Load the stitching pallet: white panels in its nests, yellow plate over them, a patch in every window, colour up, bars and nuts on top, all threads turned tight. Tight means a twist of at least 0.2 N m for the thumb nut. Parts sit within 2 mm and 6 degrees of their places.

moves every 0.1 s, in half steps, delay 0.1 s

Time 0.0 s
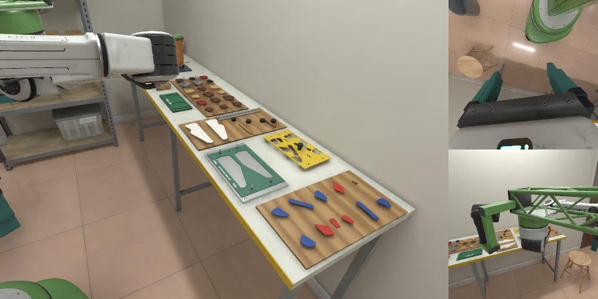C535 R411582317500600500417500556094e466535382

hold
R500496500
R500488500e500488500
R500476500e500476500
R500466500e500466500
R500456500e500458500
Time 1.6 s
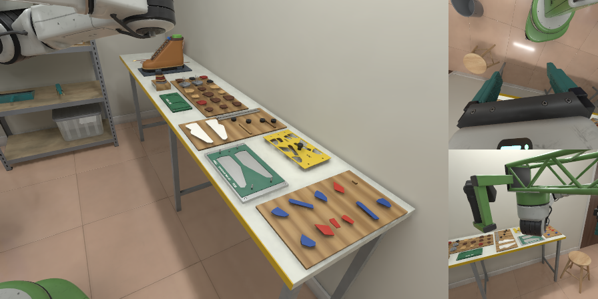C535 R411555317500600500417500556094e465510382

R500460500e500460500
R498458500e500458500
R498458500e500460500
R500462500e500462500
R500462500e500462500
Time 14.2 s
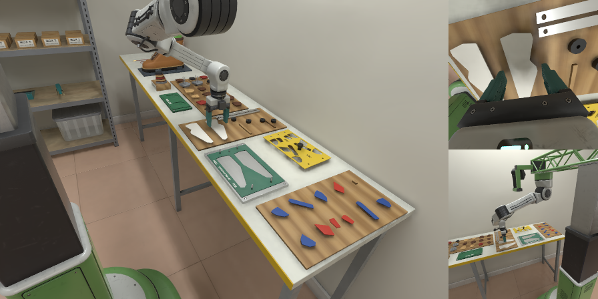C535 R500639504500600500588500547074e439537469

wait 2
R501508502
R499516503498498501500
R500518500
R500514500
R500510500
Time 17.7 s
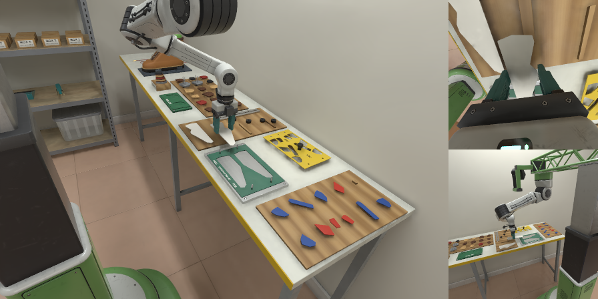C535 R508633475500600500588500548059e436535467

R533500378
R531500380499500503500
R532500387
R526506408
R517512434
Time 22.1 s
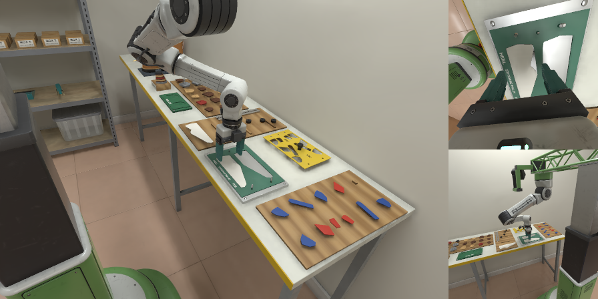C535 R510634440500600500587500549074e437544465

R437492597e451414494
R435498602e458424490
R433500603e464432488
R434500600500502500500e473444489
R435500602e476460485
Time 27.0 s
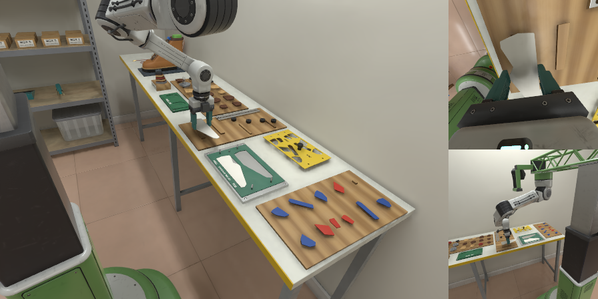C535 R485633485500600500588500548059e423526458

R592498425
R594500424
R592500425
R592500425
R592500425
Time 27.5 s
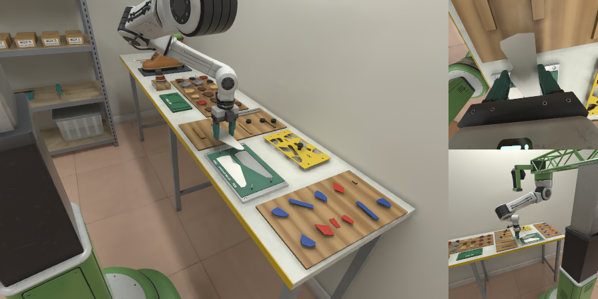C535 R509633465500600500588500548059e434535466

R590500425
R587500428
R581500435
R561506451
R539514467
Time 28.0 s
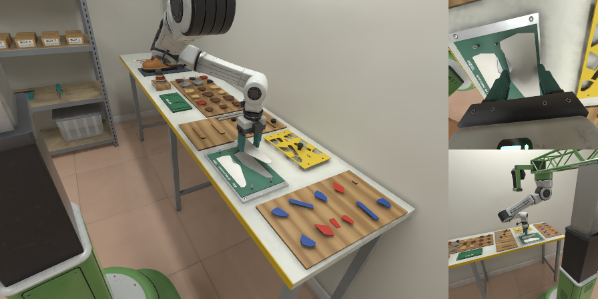C535 R533634445500600500588500548059e459552474

R520518484
R506518494
R499514498
R500508500
hold
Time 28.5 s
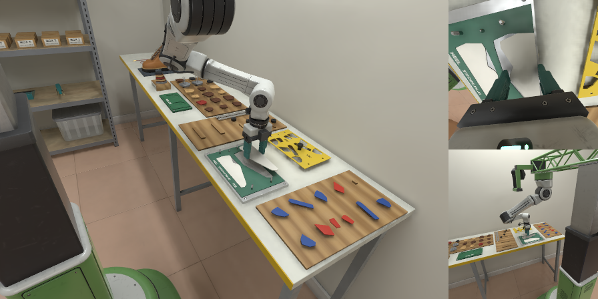C535 R536637443500600500588500548059e463555473

hold
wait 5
R490504495
R480510490
R479510488
R484508491
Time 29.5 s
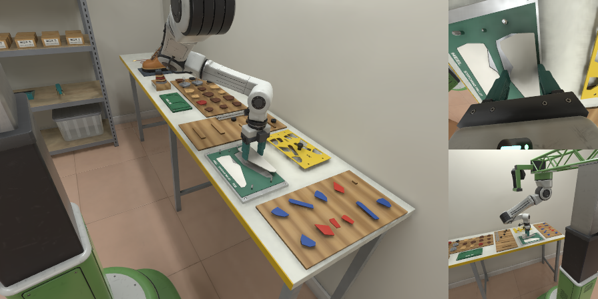C535 R533639441500600500588500548059e460555472

R490510495
R495512498
R499512498
R500510500
R500506500
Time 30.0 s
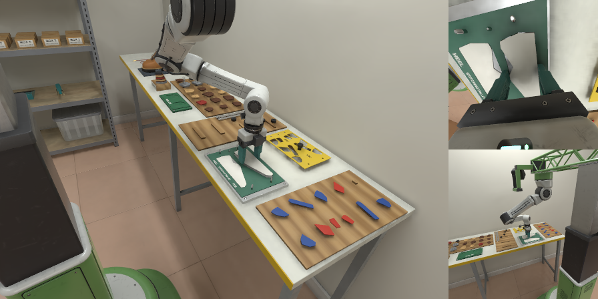C535 R532642440500600500588500548059e459556471

R500504500
hold
hold
hold
R500496500
hold
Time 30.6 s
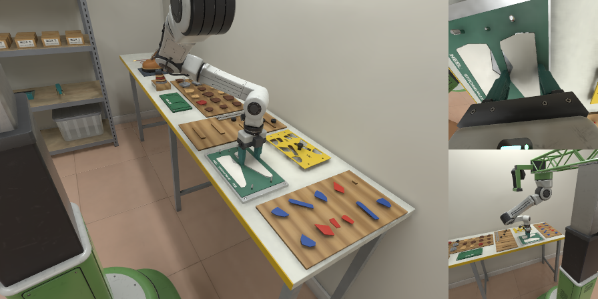C535 R532643440500600500588500548059e460556471

R500498500500498500500
R500500500
hold
hold
R500500500500502500500
R500498500
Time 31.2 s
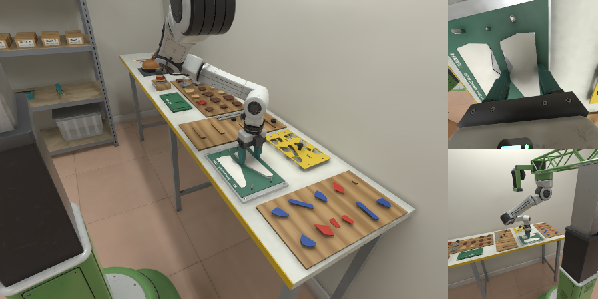C535 R532643441500600500587500549059e459557471

hold
R499500498
hold
hold
hold
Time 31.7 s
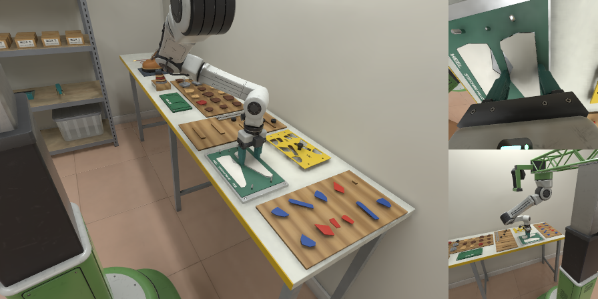C535 R532643440500600500588500548059e460556471

R500500500500500500510
R500500500500500500508
hold
hold
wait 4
R500492500
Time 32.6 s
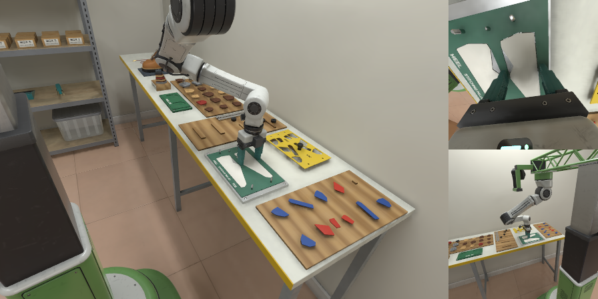C535 R532643440500600500588500548067e460557471

R503484501500500500472e497498499
R505472502
R515464505
R538462516
R562470525
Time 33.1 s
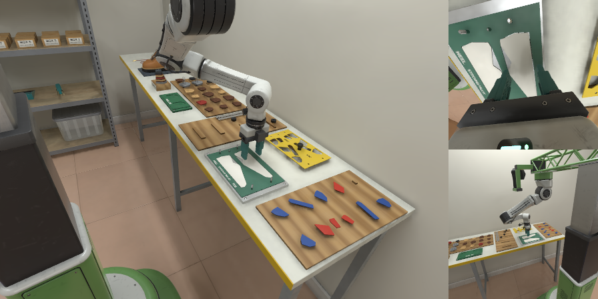C535 R536635442500600500588500548045e462554473

R584482534500498500500
R600492541
R605496545500498500500
R607498544500498500500
R607500544
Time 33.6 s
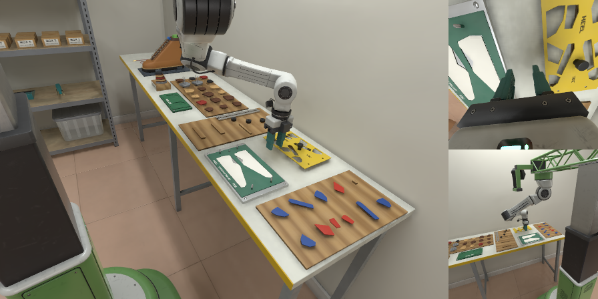C535 R562633453499600500587501549039e485556477

R605500543502498499500
R595500540
R580500533499498498500
R553502523
R528504513
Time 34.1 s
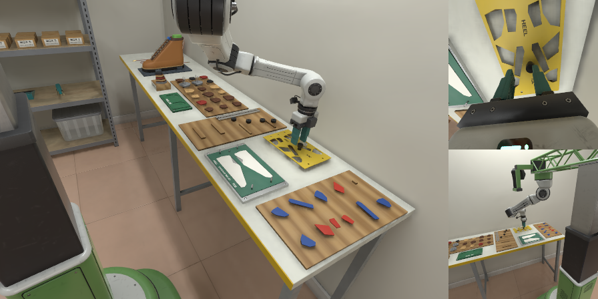C535 R585633462499600499586501551039e505556476

R511508507
R503510501
R498508501
R498504501
R500502500
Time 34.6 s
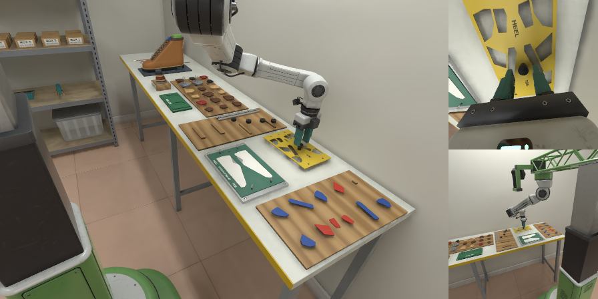C535 R586635463500600500586500551039e507557475

hold
R500500500
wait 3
R498508501
R498518501
R498522501
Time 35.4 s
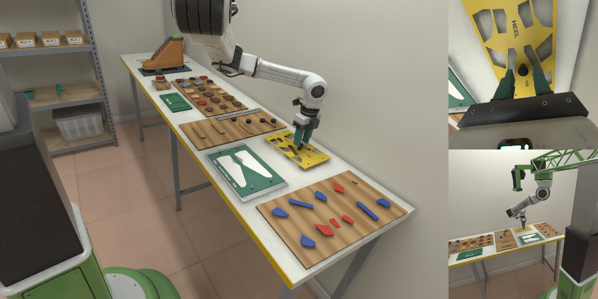C535 R586636463500600500586500551039e507557475

R500520500
R500514500
R500506500
R500502500
R500500500502498499461
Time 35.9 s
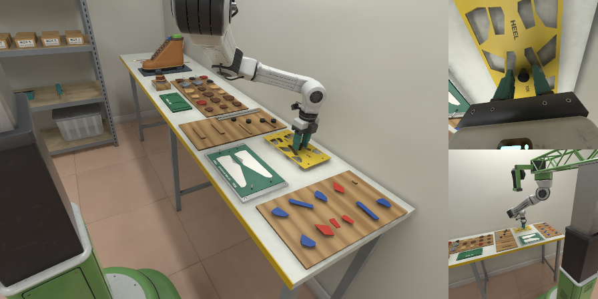C535 R586640463500600500586500551039e507559474

hold
R500498500500500500500
hold
hold
hold
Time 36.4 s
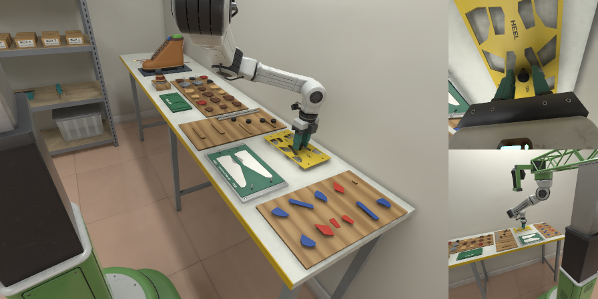C535 R586640463500600500586500551027e507559473

hold
hold
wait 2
R500492500
R497484499
R492472494
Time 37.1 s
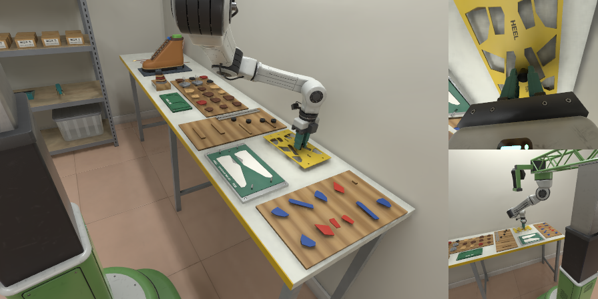C535 R586639463500600500586500551022e507559474

R480466486e478484514
R453470470e459488515
R428478454500502500500e438498510
R411488441e424504502
R400496434e420506497
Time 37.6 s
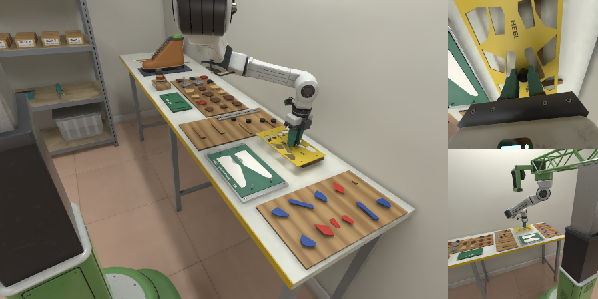C535 R574633456501600500586499551022e497557477

R397500431499502503500
R397500431499504503500
R397500433
R397500433500502500500
R402500435
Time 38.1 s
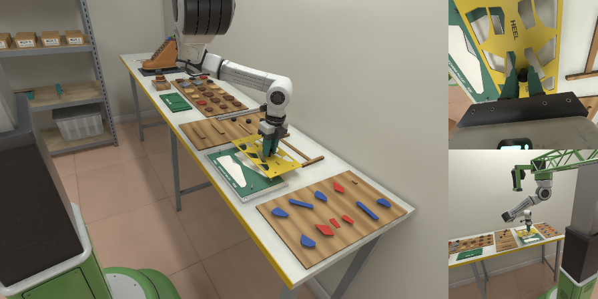C535 R544633436501600500587499549022e471558474

R411498443
R436498459499502503500
R461500476
R481500488
hold
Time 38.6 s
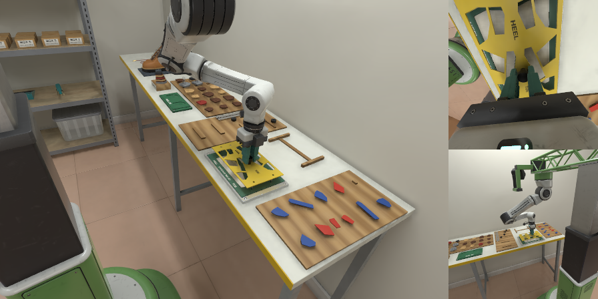C535 R529633426500600500588500548022e461556472

R500500500
hold
hold
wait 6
R500504500
R500510500
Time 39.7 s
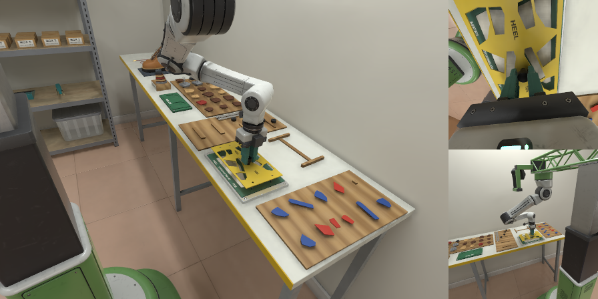C535 R529633426500600500588500548022e461556472

R500514500
R500514500
R500512500
R500508500
R500504500
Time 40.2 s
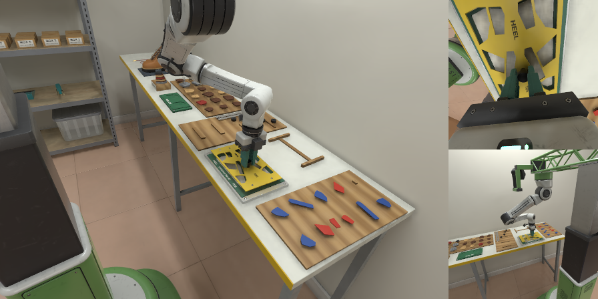C535 R529637426500600500588500548022e462558471

hold
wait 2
R499500498
R499502498
R500502500
R501502502
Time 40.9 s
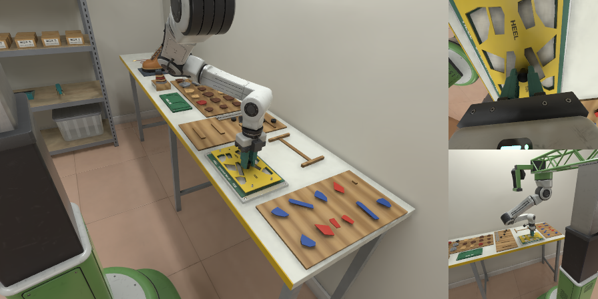C535 R529638426500600500588500548022e462558471

R498502501
hold
hold
R499498498
R501498497
R502498499e496506495
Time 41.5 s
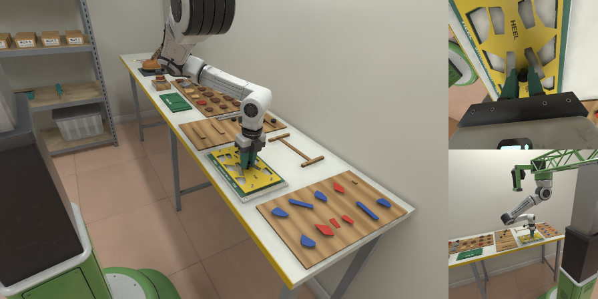C535 R528638426500600500588500548022e462558471

R500504500e494506494
R498508501e497504497
R498508501e497502499
R500504500
hold
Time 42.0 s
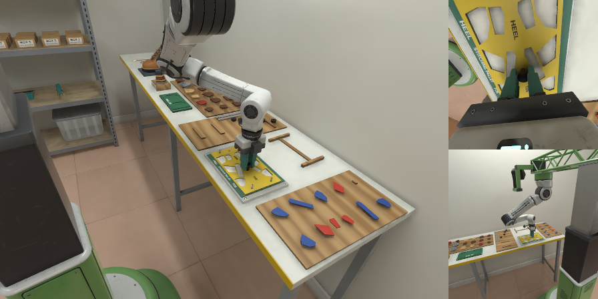C535 R528640426500600500588500548022e461559470

R500500500
hold
hold
R500500500499500498512
hold
hold
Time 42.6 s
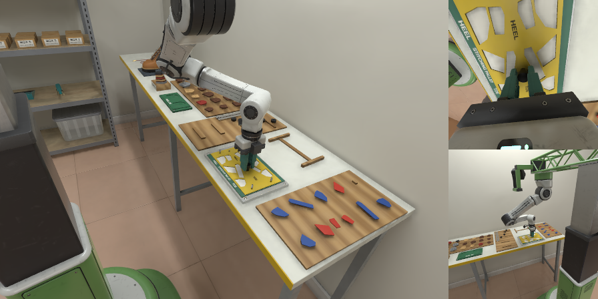C535 R528640426500600500588500548022e461559470

hold
hold
hold
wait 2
R500492500
R500484500
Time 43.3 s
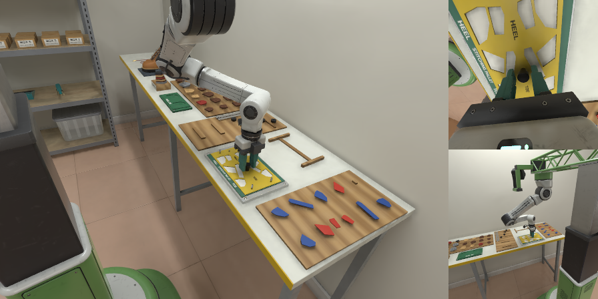C535 R528640426501600500588500548034e460559470

R500474500
R501466497500498500491
R509472490501496502500
R522484479500490500500
R545492458500480500500
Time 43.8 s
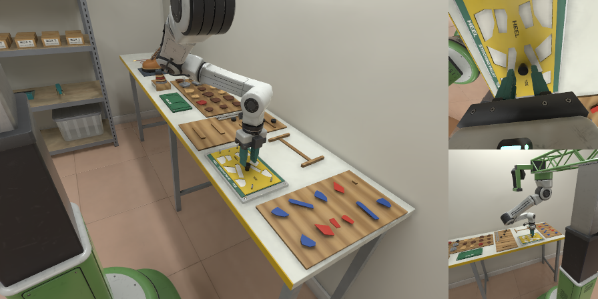C535 R530633425500600500587500550028e463560470

R566496440500472500500
R584500425500466500500e589596445
R590500419500460500500e594600426
R591500416500458500500e596592412
R594500418502460499500e595580402
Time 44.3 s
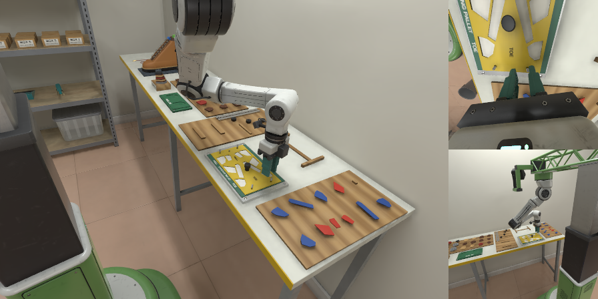C535 R550633407500600499567500574025e486583454

R594500418502462499500e589570394
R588502420500462500500e580556393
R574510433500466500500e570530422
R556518450501476497500e553514451
R536524470501486497500e527506473
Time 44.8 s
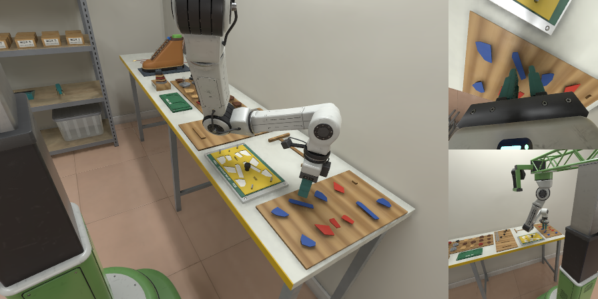C535 R572634387499600500539501592025e506596430

R517524488e506504487
R506516498
R503508501
hold
hold
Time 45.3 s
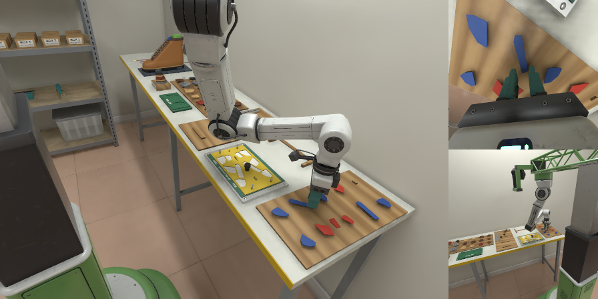C535 R575639384500600500535500594025e507596429

R500500500
hold
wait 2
R501508502500498500500
R501514502
R501516502
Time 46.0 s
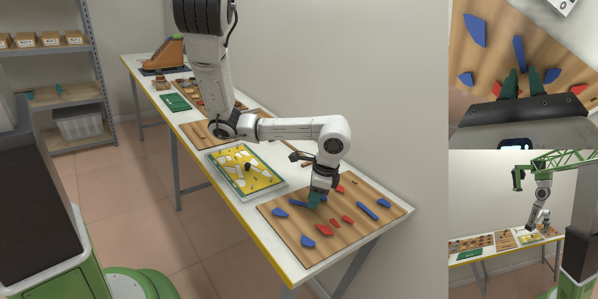C535 R575640384500600500534500594025e507596429

R500514500
R498510501
hold
R501502502
hold
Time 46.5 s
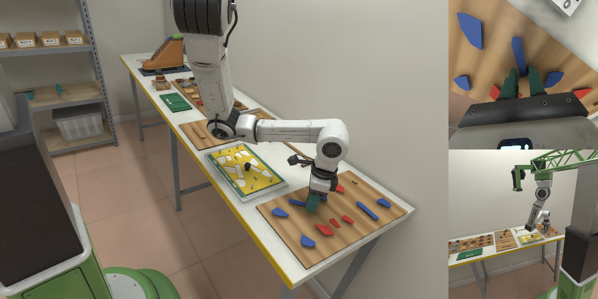C535 R575643384500600500534500594025e506596429

R500500500500500500485
hold
hold
hold
hold
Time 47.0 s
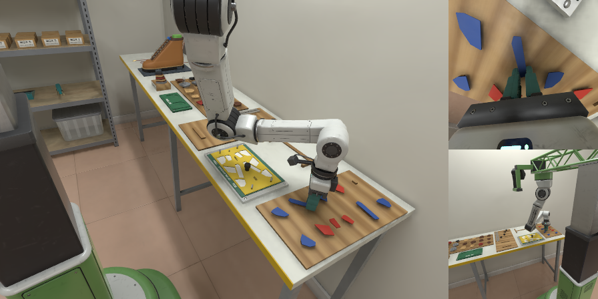C535 R575643384500600500534500594015e506596429

hold
R500498500500500500494
hold
hold
R500500500500500500504
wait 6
R500492500
R500482500
R495470504
R488460513500502500500
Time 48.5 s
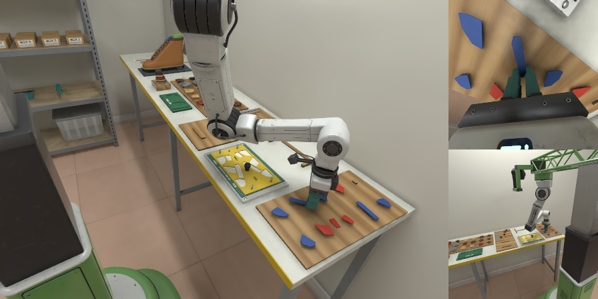C535 R575641384500600500534500594014e506596429

R473462531500508500500
R455470552500516500500e472470576
R437482574500520500500e453450606
R425494586500522500500
R419500588499522503500
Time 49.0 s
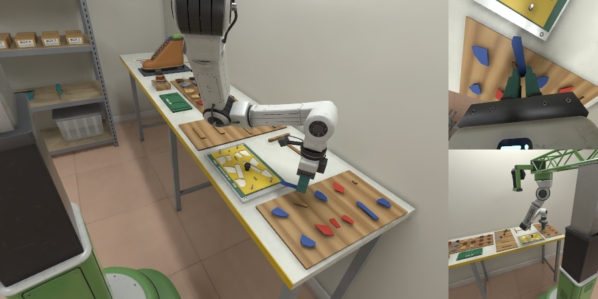C535 R566633395501600500544499590014e500590444

R419500589499524503500
R422502590501524502500
R425506586501522502500
R440516568500518500500e416450528
R456526550500512500500e433474503
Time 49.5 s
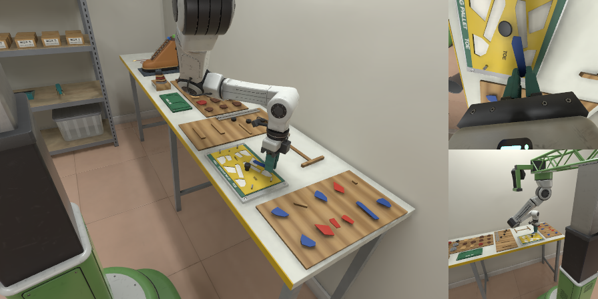C535 R543634421500600500563500578014e472569466

R476530528500506500500e464492496
R491528512500504500500e488500496
R499518503
R500510500
hold
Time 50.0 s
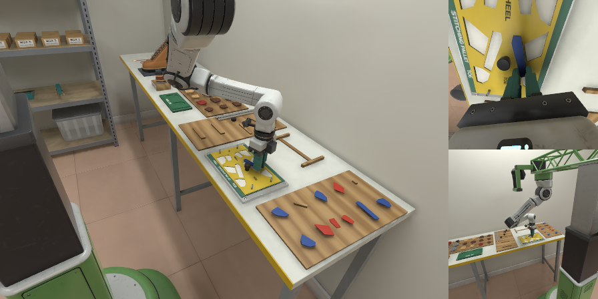C535 R539640426500600500567500574014e467568465

hold
hold
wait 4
R499502498
R499506498
R500508500
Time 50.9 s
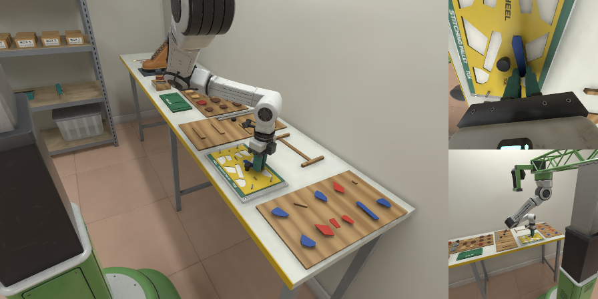C535 R539641426500600500567500574014e467569465

R500506500
hold
hold
hold
R500498500500498500500
hold
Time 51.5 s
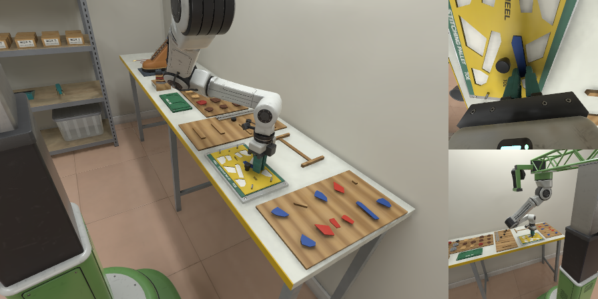C535 R539642426500600500567500575014e467569465

hold
R502500499
hold
R500500500
hold
hold
R500500500500500500510
R500500500500500500507
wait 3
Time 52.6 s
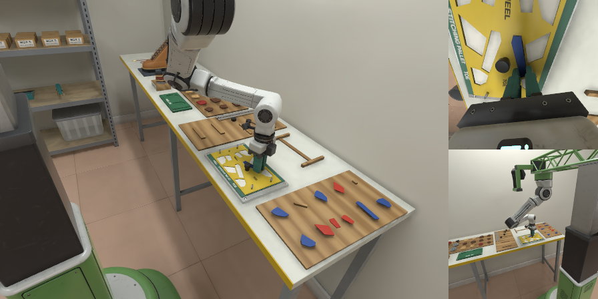C535 R539642426500600500566500575017e467569465

hold
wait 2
R500492500
R500484500500500500522
R506472498
R517462494500502500500
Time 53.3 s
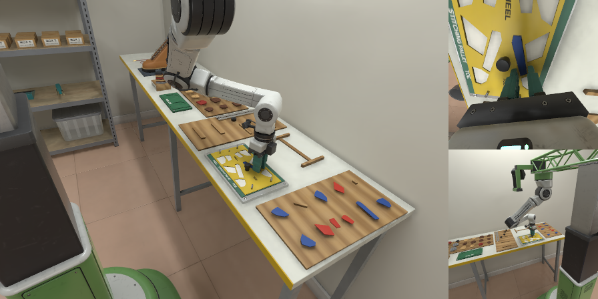C535 R539640426500600500566500575021e467568465

R542464487501504502500
R569472479501506502500
R594484471500506500500
R607494468500508500500
R613500466500508500500
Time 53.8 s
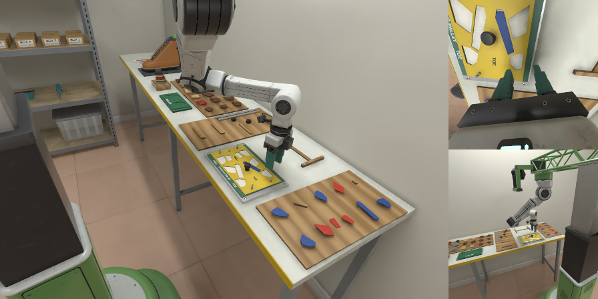C535 R556633421500600500570500572043e489574464

R614500463499508498500
R615500465499508498500
R615500465502508499500
R613500466501508497500
R607502468501508497500
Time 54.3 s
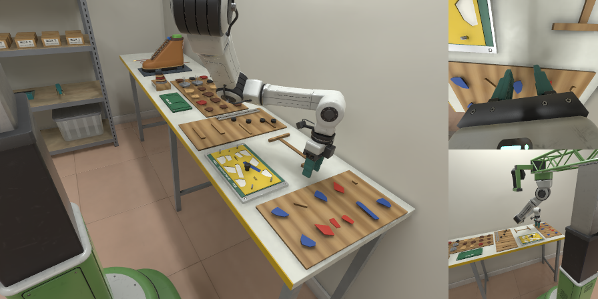C535 R587633411499600500575501566043e521576455

R589510475499506498500
R568518482499506498500
R540522492
R516522498
R504516501
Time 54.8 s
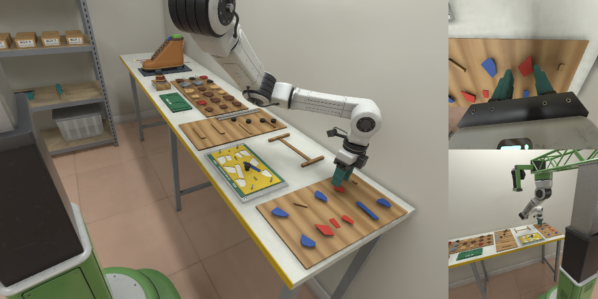C535 R605636406499600500578501563043e534573449

R501508502
hold
hold
hold
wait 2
R500508500
